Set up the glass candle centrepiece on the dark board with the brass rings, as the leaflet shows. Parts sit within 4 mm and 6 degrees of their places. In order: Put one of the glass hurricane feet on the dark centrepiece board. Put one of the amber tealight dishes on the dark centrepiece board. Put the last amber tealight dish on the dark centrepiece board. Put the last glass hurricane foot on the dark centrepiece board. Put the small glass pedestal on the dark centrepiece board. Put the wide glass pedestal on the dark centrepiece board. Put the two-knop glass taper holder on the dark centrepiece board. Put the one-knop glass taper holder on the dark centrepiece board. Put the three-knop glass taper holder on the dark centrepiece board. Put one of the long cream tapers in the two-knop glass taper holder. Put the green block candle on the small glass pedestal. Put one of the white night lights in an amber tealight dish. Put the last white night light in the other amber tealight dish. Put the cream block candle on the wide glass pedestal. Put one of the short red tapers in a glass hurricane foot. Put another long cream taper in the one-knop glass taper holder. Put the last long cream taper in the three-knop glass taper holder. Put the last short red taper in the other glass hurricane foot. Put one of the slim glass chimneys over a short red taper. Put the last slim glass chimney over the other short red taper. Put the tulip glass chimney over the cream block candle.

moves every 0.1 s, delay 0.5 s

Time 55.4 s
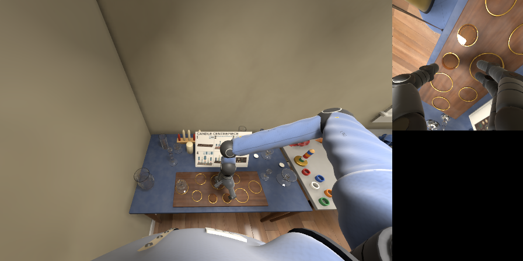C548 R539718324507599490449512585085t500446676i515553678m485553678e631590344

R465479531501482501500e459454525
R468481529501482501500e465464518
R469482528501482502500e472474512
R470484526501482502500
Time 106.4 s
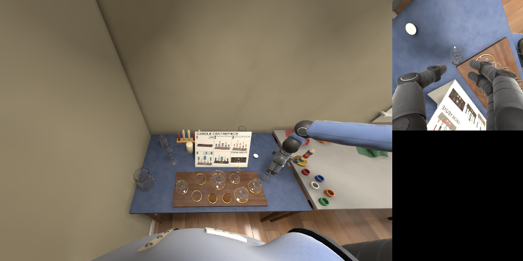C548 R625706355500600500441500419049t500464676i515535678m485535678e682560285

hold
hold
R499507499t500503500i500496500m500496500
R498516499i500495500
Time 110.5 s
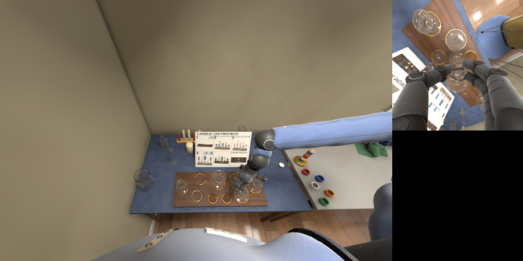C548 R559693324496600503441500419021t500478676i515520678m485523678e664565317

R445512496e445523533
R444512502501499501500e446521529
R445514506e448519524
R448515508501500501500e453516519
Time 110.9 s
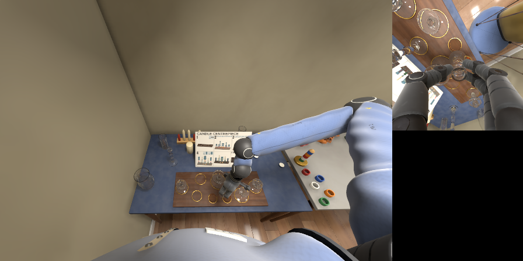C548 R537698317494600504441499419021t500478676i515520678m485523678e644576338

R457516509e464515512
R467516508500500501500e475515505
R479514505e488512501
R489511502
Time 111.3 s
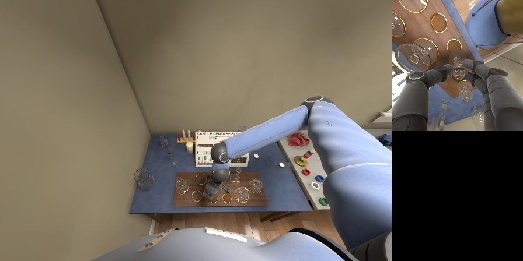C548 R514704316492600504441499419021t500478676i515520678m485523678e618585353

R496507501
R498503500
R499500500
R499499499
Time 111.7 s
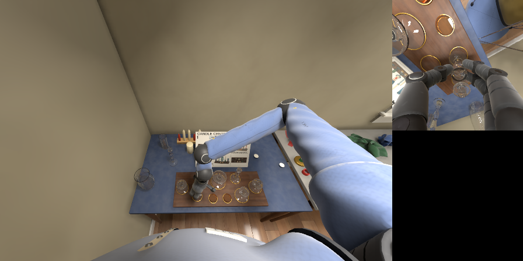C548 R498711320492600504441498419021t500478676i515520678m485523678e600592360

R499499499
hold
hold
R503501497
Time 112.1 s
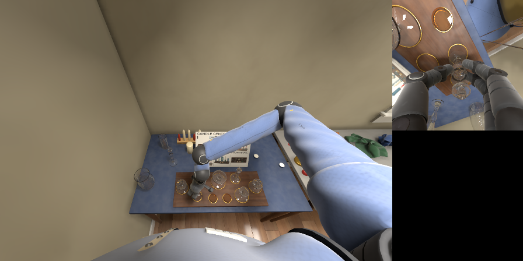C548 R496715321491599504441498419021t500478676i515520678m485523678e597595360

R506503495500500501500
R507505494
R505504495500500501500
R503503495
R503501496
R500500498499500498500
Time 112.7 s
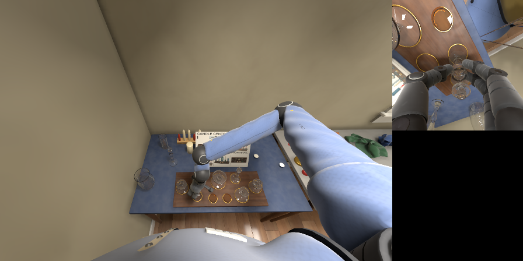C548 R497715321491599504441498419021t500478676i515520678m485523678e598595359

R497500501497500496500
R494501503496500495500
R493501504496500495500
R495501502498500496500
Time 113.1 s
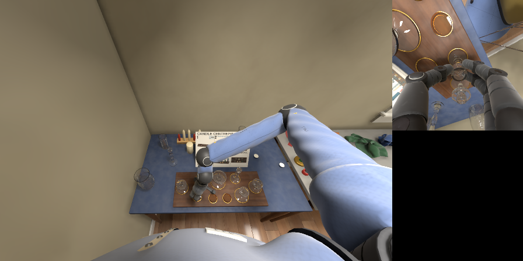C548 R499717319489599504441497419021t500478676i515520678m485523678e602598357

R497500501
hold
R499500499
hold
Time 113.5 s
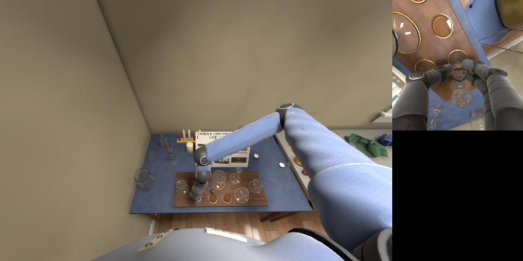C548 R499718319494600501441497419021t500478676i515519678m485523678e598597359

hold
Rt500511496i500490497m500490497
Rt500501500i500499500m500499500
Rt500499500i500501500m500501500
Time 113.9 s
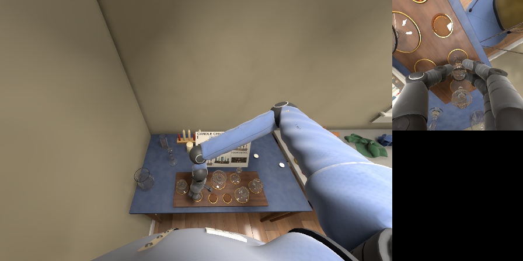C548 R498718320497600499441497419021t500478676i515520678m485523678e594596361

R499501499t500498500i500503500m500503500
Rt500497500i500504500m500504500
Rt500492500i500510500m500508500
Rt500487500i500515500m500511500
Rt500490500i500511500m500507500
Ri500505500
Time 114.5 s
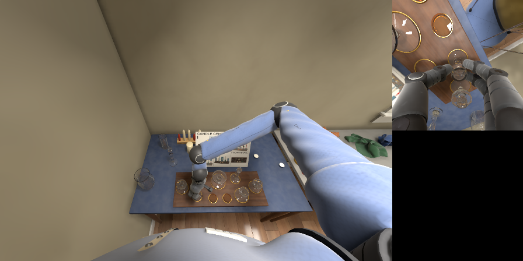C548 R498718320497600499441497419024t500476676i515521678m485525678e594596361

hold
hold
hold
R499495499
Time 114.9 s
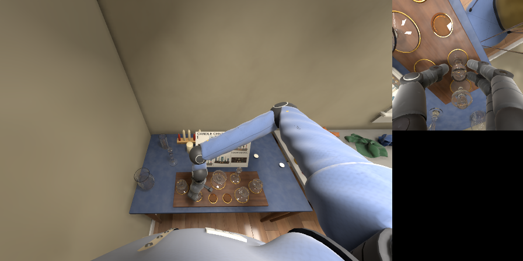C548 R498719320497600499441497419045t500466676i515533678m485534678e594597360

R499488499
R498479500
R497470502
R492464510e496470510
R485462520
R478464529
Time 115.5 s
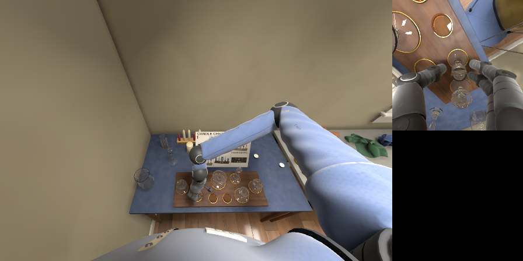C548 R498718320497600499441497419050t500463676i515535678m485535678e594597360

R474467533
R473471535500500499500e482470510
R474474535e476457512
R476478531e479460510
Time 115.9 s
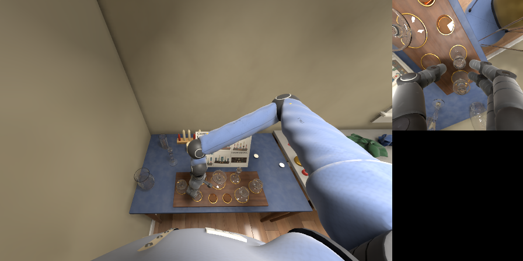C548 R496705323497600499441497419050t500463676i515535678m485535678e593588363

R481483525e485475505
R482487524500500499500
R476486531501500499500
R469486538
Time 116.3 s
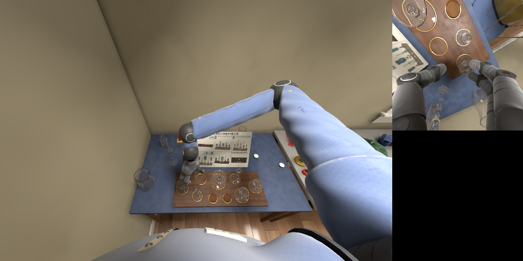C548 R486693337498600499441498419050t500463676i515535678m485535678e586576368

R467488540
R467490540501500499500
R467492541e471492503
R467494541e471494502
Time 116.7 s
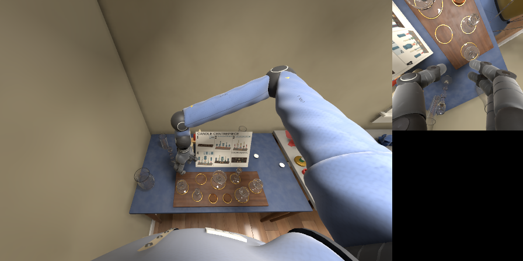C548 R478686349499600499441498419050t500463676i515535678m485535678e578563371

R467497541e469497502
R470501536
R477506528
R484505519
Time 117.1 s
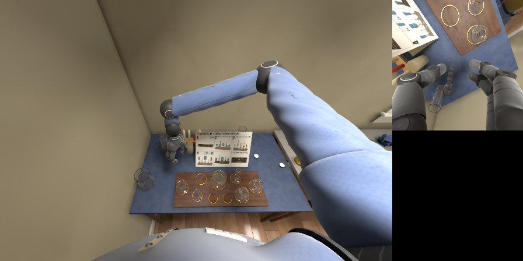C548 R465681366500600499441499419050t500463676i515535678m485535678e567559373

R492508508
R497506502
R499503499
R499501499
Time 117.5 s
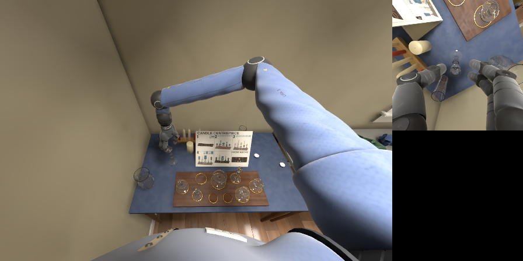C548 R452679382500600499441499419050t500463676i515535678m485535678e554556374

hold
hold
hold
R499508498501500500500t500504500i500495500m500495500
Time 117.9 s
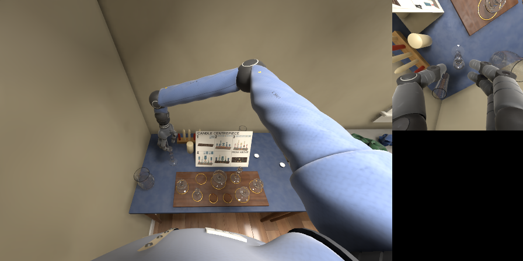C548 R449682386500600500441500419050t500463676i515535678m485535678e550558373

R499518498
R498525498t500504500i500495500m500495500
R498526499t500504500i500495500m500495500
R499521499t500504500i500495500m500495500
R500514499t500504500i500495500m500495500
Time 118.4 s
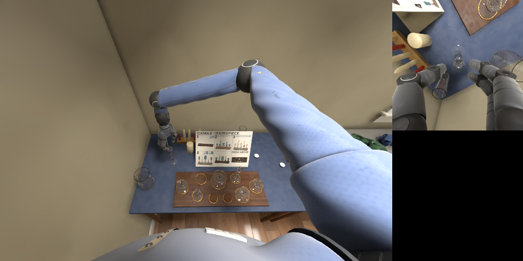C548 R449683387500600500441500419050t500463676i515535678m485535678e549558373

R499505499t500504500i500495500m500495500
Rt500504500i500495500m500495500
Rt500504500i500495500m500501500
Rt500504500i500495500
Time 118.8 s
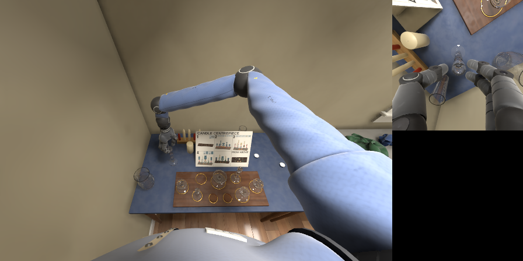C548 R449692387500600501441500419039t500468676i515530678m485530678e548565373

Rt500499500i500499500m500499500
Rt500507498i500494498m500492498
Rt500513495i500489496m500486496
Rt500515495i500488496
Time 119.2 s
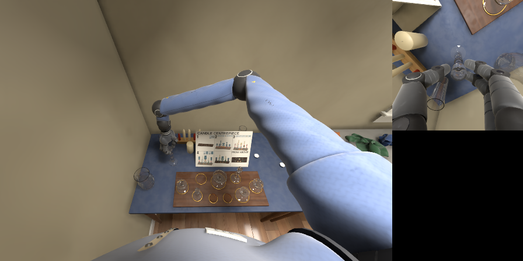C548 R449696386500600501441500419029t500473676i515524678m485524678e548567373

R499498499t500515494i500488495m500487496
R499495499m500488496
R500490499t500516494i500487496m500487496
R503484497t500518493i500485495m500485495
